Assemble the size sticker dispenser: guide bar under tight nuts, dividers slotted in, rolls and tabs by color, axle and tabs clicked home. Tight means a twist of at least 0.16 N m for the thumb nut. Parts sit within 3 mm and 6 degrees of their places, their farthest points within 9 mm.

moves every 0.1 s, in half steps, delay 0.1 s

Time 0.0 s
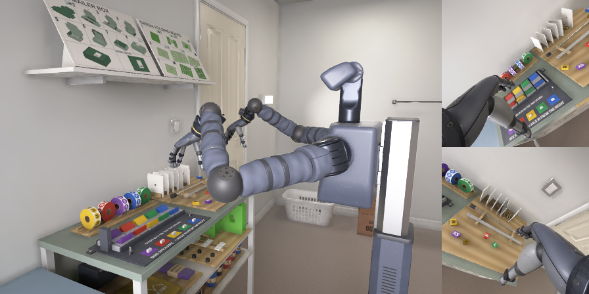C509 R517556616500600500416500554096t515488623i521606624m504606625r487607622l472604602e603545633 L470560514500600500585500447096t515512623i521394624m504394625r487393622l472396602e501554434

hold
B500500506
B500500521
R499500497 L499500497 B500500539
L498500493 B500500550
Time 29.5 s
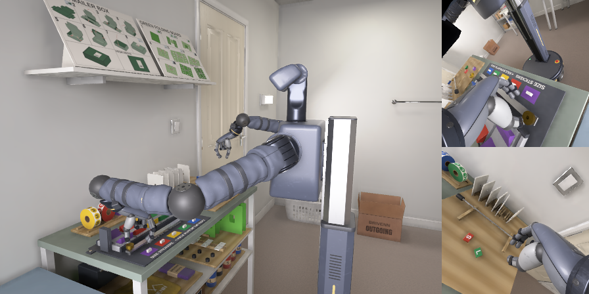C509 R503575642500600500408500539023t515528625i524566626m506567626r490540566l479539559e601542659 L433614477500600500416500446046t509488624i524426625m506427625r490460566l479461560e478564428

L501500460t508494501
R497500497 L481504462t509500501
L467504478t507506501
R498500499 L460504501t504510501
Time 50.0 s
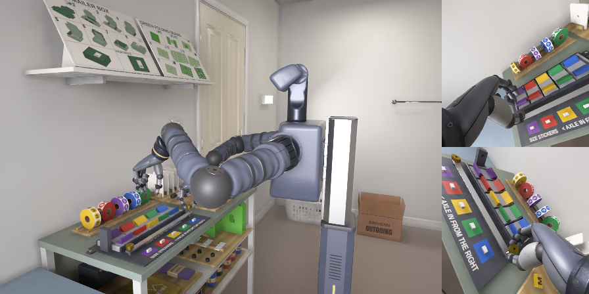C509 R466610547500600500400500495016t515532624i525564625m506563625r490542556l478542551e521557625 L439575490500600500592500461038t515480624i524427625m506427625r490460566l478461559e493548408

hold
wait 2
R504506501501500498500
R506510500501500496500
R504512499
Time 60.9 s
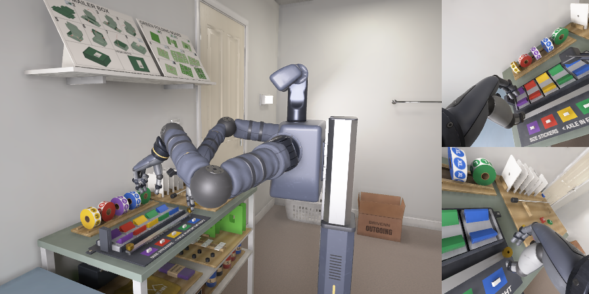C509 R467611548500600500471500596041t514517624i524573625m507573625r490540566l479539560e506530590 L439575489500600500592500461038t515480624i524427625m506427625r490460566l478461559e493548408

R502498501500392500500
R501500503500392500500
R501500503498392499500
R501500503498392499500
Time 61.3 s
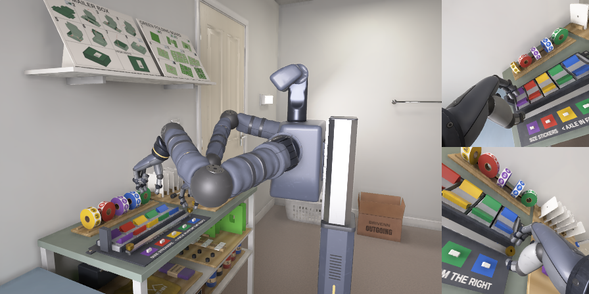C509 R467610547500600501411500546038t515520624i524573625m507573625r490540566l479539560e511523603 L439575490500600500592500461038t515480624i524427625m506427625r490460566l478461559e493548408

R501498503498392499500e540480570
R501500503498392499500
R499500502497416501500
R497498501497454501500
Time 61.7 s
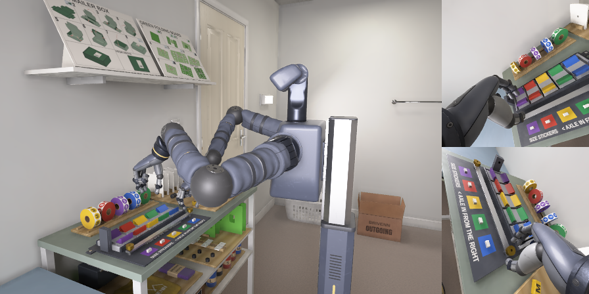C509 R467611547501600501405501468038t515520624i524573625m507573625r490540566l479539560e519519617 L439575490500600500592500461038t515480624i524427625m506427625r490460566l478461559e493548408

R497498501500478500500e503480492
R498500499500486500500
R498500499500486500500
R499502502500486500500
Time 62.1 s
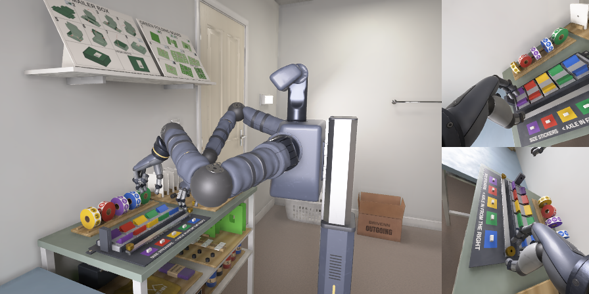C509 R467610547500600501417500445038t515520624i524573625m507573625r490540566l479539560e520515617 L439575490500600500592500461038t515480624i524427625m506427625r490460566l478461559e493547408

R499500502498486499500
R502500501498484499500
R500500500500484500500
R498498499499486502500e496462454
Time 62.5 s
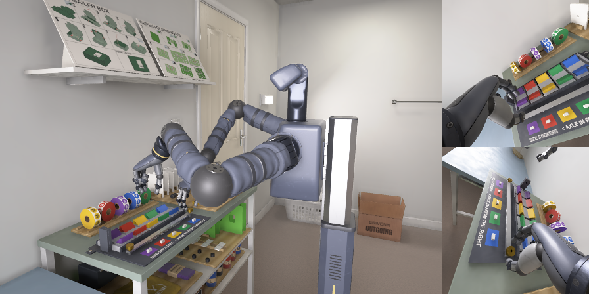C509 R467611548500600500423500436038t515520624i524573625m507573625r490540566l479539560e520511614 L439575490500600500592500461038t515480624i524427625m506427625r490460566l478461559e493548408

R497498497499486502500e496450431
R498498499500486500500e496448417
R500498500500486500500e498470444
R504500501501484498500e500494487
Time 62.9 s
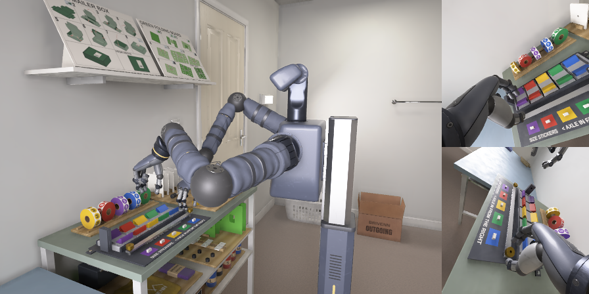C509 R466610547499600500431499428038t515520624i524573625m507573625r490540566l479539560e519502601 L439575490500600500592500461038t515480624i524427625m506427625r490460566l478461559e493548408

R501500503500462500500e496512507
R499500502500430500500e489528515
R501502504501428498500
R501502504503460499500
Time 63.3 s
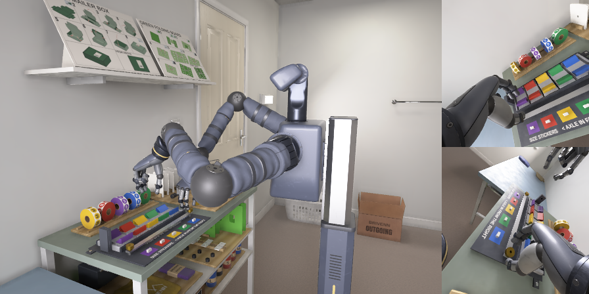C509 R466610547500600499456499410038t515520624i524573625m507573625r490540566l479539560e518504600 L439575490499600500592500461038t515480624i524427625m506427625r490460566l478461559e493548408

R502500501
hold
hold
R500510500t500504500i500495500m500496500
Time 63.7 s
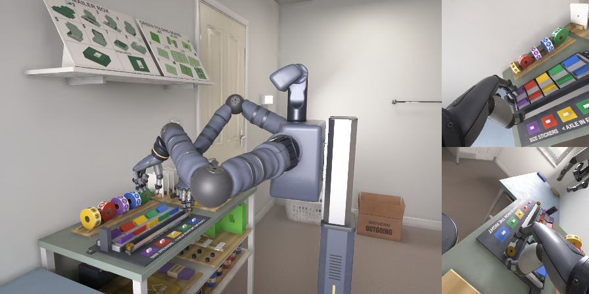C509 R467610548500600501472501404038t515520624i524573625m507573625r490540566l479539560e517506600 L439575490500600500592500461038t515480624i524427625m506427625r490460566l478461559e493548408

R498520499
R500520500i500495500m500496500e494522513
R500512500t500503500i500495500m500496500e496518513
R500506500i500495500m500496500e498508506
